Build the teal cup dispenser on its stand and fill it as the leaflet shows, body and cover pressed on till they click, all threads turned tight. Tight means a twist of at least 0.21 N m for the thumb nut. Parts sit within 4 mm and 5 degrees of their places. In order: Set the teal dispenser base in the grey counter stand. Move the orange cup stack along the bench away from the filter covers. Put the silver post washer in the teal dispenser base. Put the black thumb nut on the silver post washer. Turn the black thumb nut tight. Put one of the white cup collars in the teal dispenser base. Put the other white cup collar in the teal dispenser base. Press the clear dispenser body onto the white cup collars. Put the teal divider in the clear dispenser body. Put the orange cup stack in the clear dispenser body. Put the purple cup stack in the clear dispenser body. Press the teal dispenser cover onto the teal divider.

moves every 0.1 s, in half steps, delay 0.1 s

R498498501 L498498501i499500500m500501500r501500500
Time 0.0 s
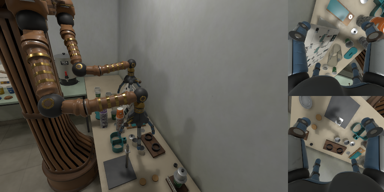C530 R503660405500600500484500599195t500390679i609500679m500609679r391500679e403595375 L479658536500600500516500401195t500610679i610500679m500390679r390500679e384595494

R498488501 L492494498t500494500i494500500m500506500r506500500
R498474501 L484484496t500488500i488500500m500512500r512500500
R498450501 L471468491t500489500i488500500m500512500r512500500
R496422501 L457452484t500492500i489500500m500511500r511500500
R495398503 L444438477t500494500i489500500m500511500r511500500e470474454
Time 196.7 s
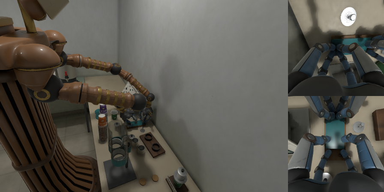C530 R491726506547587518467535412056t500462679i537500679m501538679r462500679e499609416 L520728517487599496459490409012t500516679i516500679m500484679r484500679e441605542

L496504498
L498504499
L498504499t500501500
L498504499
L496506498
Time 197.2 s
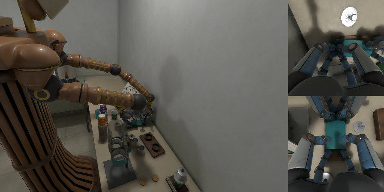C530 R490727506547587518468535412056t500462679i537500679m501538679r462500679e498609417 L520730517487599496459490409012t500515678i516500679m500484679r484500679e441606542

hold
L498498499t500502501r498499501
hold
hold
Lt500502501
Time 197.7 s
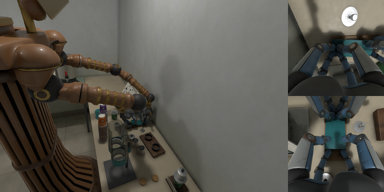C530 R491727506547587518468535412056t500462679i537500679m501538679r462500679e498609417 L520730517487599496459490409012t500516678i516500679m500484679r484500679e441606542

hold
Lr498500501
Lt500502502
R503500499 L496500498
R506502501
R508502502 L496500498
R508500502
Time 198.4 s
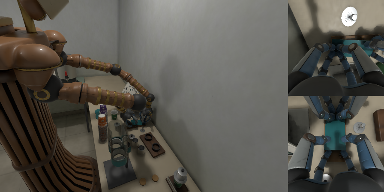C530 R492727506547587518467535412056t500462679i537500679m501538679r462500679e498609417 L520730517487599496459491409012t500516679i516500679m500484679r483500679e441606542

R510500503
R511500501 Lr500501500
R510498503
R510498503
R506496501502500496500 Lt500503501r501500500
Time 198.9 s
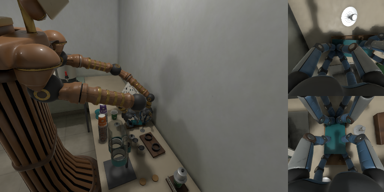C530 R495728508547587518468535412056t500462679i537500679m501538679r462500679e498609417 L520730517487599496459490409012t500516679i516500679m500484679r483500679e441606542

R501492498504500488500 L496496498
R496490498507500483500 L496494498
R496488498508500481500 L496490498t500502500
R496488498506500480500 L499490497t500499499
R496488498506500480500 L499490497t500498499
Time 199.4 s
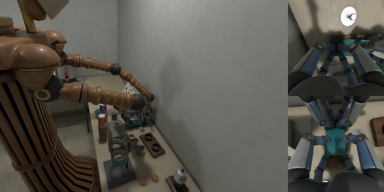C530 R496725508557579522472543414056t500462679i537500679m501538679r462500679e498610418 L520729517487599496459491409015t500519680i516500679m500484679r484500679e441606543

R496490498508500481500 L499490497
R498488499508500481500 L498488499
R496490498506500480500 L498490499
R496494498
hold
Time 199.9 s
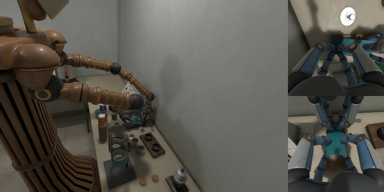C530 R495723508569568526480552417056t500462679i537500679m500538679r462500679e495612421 L520727517487599496459491409013t500517679i516500679m500484679r484500679e441604544

hold
hold
Rt500505500i494500499m500495500r505500500 L497494496
L497488496
Rt500505500i494500500r505500500 L498486499
Rt500505500i495500500m500495500r505500500 L498488499
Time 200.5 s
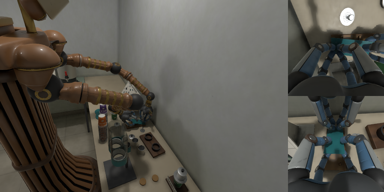C530 R495722508569567526480552417048t500467679i533500679m500534679r466500679e495613422 L520725517487599496459491409013t500517679i516500679m500484679r484500679e441604544

Rt500505500i495500500m500495500r505500500 L498490499
Rt500505500i495500500m500495500r505500500 L498490499
Rt500505500i495500500m500495500r505500500
R499498497501500498500t500505500i495500500m500495500r505500500
Rt500505500i495500500m500495500r506500500
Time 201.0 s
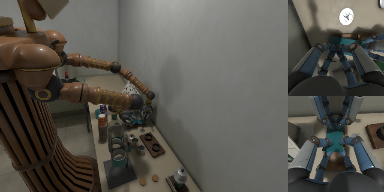C530 R495722508569567526480552417034t500474679i526500679m500528679r473500679e495613422 L520724517487599496459491409013t500517679i516500679m500484679r484500679e441602545

Rt500505500i495500500m500494500r506500500
Rt500505500i495500500m500494500r506500500
Rt500505500i494500500m500494500r506500500
Rt500505500i494500500m500494500r506500500
Rt500506499i494500499m500494499r506500499
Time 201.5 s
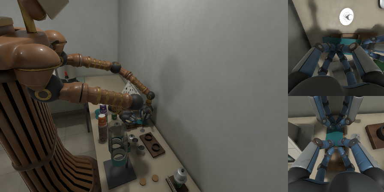C530 R495722508570567526481553417020t500481679i519500679m500521680r480500680e495613422 L520724517487599496459491409013t500517679i516500679m500484679r484500679e441602545

Rt500506499i494500499m500493499r507500499
Rt500505500i494500500m500494500r506500500
Rt500504500i495500500m500495500r505500500
Rt500505500i494500499m500494499r506500499
Rt500506500i493500499m500493499r507500499
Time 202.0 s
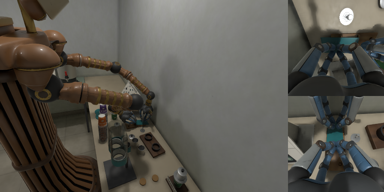C530 R495722508570567526481552417005t500488680i512500680m500513680r488500680e495613422 L520724517487599496459491409013t500517679i516500679m500484679r484500679e441602545

Rt500505497i492500496m500493496r508500496
Rt500506496i490500495m500491495r510500495
Rt500507496i489500495m500490495r510500495
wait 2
Ri491500495m499491495
Ri491501495
Rt500506496
hold
Ri492501495r509500495
Rr509501495
Rt500506497m499499498r498500499
Ri491501495r499500499
Rt500506497r501500498
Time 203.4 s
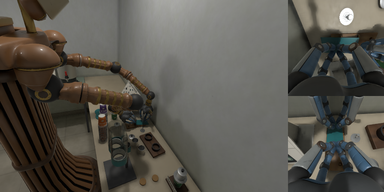C530 R495722508570567526481552417003t500489680i511500681m500512681r489501681e495613422 L520724517487599496459491409013t500517679i516500679m500484679r484500679e441602545

Ri491499496
Rm501496499
Rt500506498i490498496r503498499
hold
Rm501496498
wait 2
Rt500503498i495498497m501495497r504499498
Rt500506497i491499495m501491496r508499496
Rt500506497i491499495
Rm500492496
Rt500505496
Ri492500495
Rt500505497
Rt500505497
hold
Ri492501496
hold
Ri493501496
Rt500504497m500494496r506500496
Rt500499498i499501497m499499497r501500497 L501498498
R498500499t500488500i510501499m499508499r491500499 L504500500499500497500
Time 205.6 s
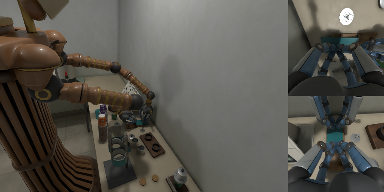C530 R495722508570567526481552417003t500490679i511501681m499512680r488501680e495613422 L520724517487599496459491409013t500517679i516500679m500484679r484500679e441602545

R497502501t500481501i518501499m499515499r485500500 L508502502501500494500
R497504501t500484500m500514500 L512504507504500493500
R497504501t500493500 L516506509503500490500
R499506502i504499500 L516510509504500488500
R499506502m501501500 L514510508505500487500e502502496
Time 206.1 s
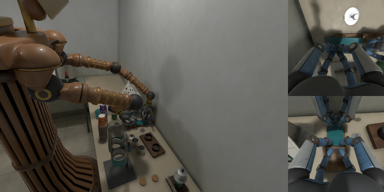C530 R495723508570567526481552417035t500472679i527502679m499527678r474501679e494614422 L523725519492600497458494409013t500517679i516500679m500484679r484500679e440603545

R497506501i499499500 L515508506505500487500
R497506501502500501500 L515508506504500488500
R497506501t500501499 L511510506502500492500
R498506499i499499500m500499500 L507510504501500494500
R498506499t500501500 L502510501
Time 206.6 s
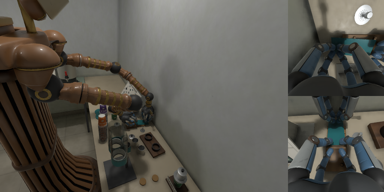C530 R495725509570567526480553417036t500472679i528501679m500528679r473501679e493615423 L527728521501600500458501409013t500517679i516500679m500484679r484500679e440603545

R498506499 L498510499
R498504499 L499506497501500498500
L499504497
R499500497
hold
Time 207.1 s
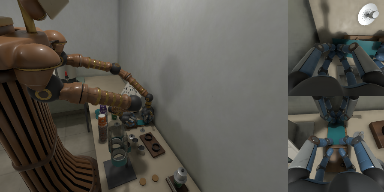C530 R495727509570567526480553417034t500473679i527500679m500527679r473501679e492616423 L528731522504600501458502409013t500516679i516500679m500484679r484500679e440605545

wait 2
L496500498r499500500
L495500497499500502500
L491500495
L489500494501500503500r499500500
L489498494501500503500t500501501
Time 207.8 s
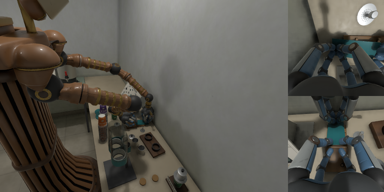C530 R495727509570567526480553417034t500473679i527500679m500527679r473501679e492616423 L528731521503600500458501409012t500515678i516500679m500484679r484500679e440605545

L489498494498500504500r499500500
L488498496498500504500t500502501
L488498496
L488498493500500504500
Rr500499500 L488498493t500503502
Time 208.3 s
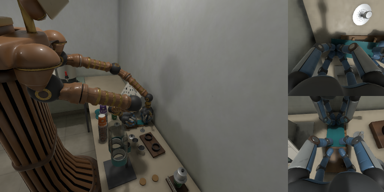C530 R495727509570567526480553417034t500473679i527500679m500527679r473501679e492616423 L525731521500600499459499409011t500515678i516500679m500484679r484500678e439605546

L488496493498500504500
L487496495498500504500
L488498493500500504500t500503501
L490498493t500503501e509502487
Rr500500499 L490498493499500502500e507502490
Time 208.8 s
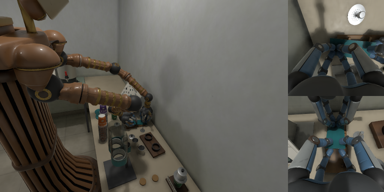C530 R495727509569567526480553417034t500473679i527500679m500527679r473500679e492616423 L522730520496600498459497409012t500516679i516500679m500484679r484500678e439605546

L491498495499500502500
L493498496499500502500
L495498497
Rr500500501
Rm501500501
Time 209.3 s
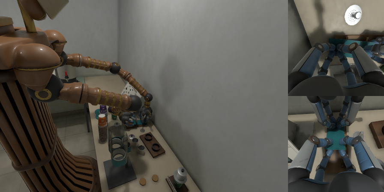C530 R495727509570567526480553417034t500473679i527500679m500527678r473500678e492616423 L521730519495600497459496409013t500516679i516500679m500484679r484500678e439604546

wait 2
R498496499
R497494501m500501500
R498492504
R500492504
R505494503
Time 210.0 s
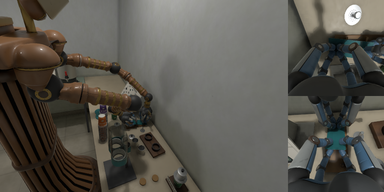C530 R495727510570567526480553417035t500473679i527500679m500527679r473500679e492616423 L521730519495600497459495409013t500517679i516500679m500484679r484500678e439604546

R508496502501500498500 L497500496
R508496502r500499499
R508498502502500496500
R508498502503500495500m500499499
R508498502
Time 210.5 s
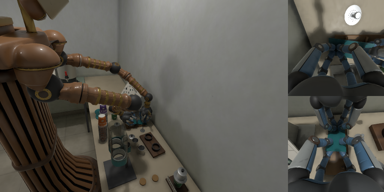C530 R497726511571566527481554418035t500473679i527500679m500527679r473500679e492615424 L521730519495600497459495409012t500516679i516500679m500484679r484500678e439604546

R507498499499500497500m500499500r501499500 Lt500503502
R505498498499500497500
R501498498501500498500
Lt500504502
hold
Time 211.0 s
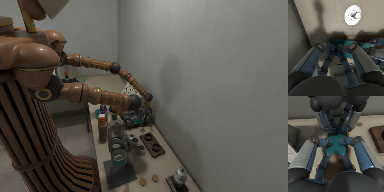C530 R499726511572564527483554418035t500473679i527500679m499527679r472500679e492616424 L521730519495600497459495409012t500515679i516500679m500484679r484500678e439604546

Rm501499499
Rt500503500i497500500r501500500
Rt500505500i495500500
Rt500505500i495500500r500500499 L496500498t500505502
R498500499t500505500i495500500r500500499 L496498498
Rt500505500i495500500m501500500r499500500
Rt500505500i495500500m500500501 L497498496
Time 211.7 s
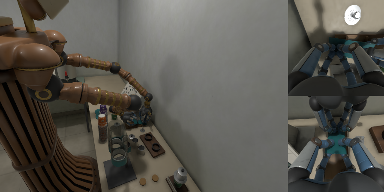C530 R498726511572564527483555418028t500480679i521500679m500527679r473500678e492616424 L521730519495600497459495409014t500517679i516500679m500484679r484500678e439604547

Rt500505500i494500500
R499500497t500505500i494500500 Lt500502501
Rt500506499i494500499m500500499 L498498499
Rt500506499i494500499 Lt500501501
Rt500505500i494500500
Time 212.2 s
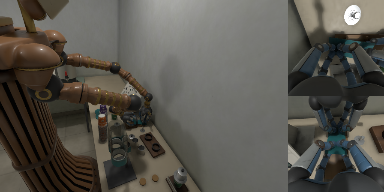C530 R498726511572564527483555418020t500488679i513500679m500527679r472500679e492616424 L521729519495600497459496409015t500519680i516500679m500484679r484500678e439604547

Rt500505500i495499500 Lt500499500
Rt500502500i497499499m500499500r501500500
Rt500503497i494499496m500495498r505500498
Rt500504497i492498496m500493498r507500498 Lt500499499
hold
